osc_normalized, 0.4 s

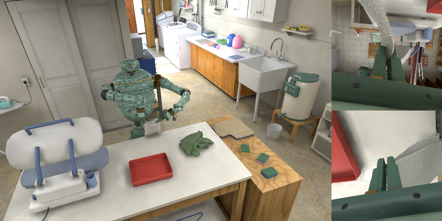R 552 -15 212, 14 -8 -99, -99 0 -14, 4. L 551 107 221, 5 -92 -40, 99 0 13, 5. Base. Camera 1965 -99 1162, -84 17 -51, 25 97 -8

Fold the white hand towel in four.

[0.262, 0.002, -0.047, 0.003, -0.115, -0.001, 1.00, 0.265, -0.001, -0.039, -0.001, -0.114, -0.004, 0.92, 0.000, 0.000, 0.000]
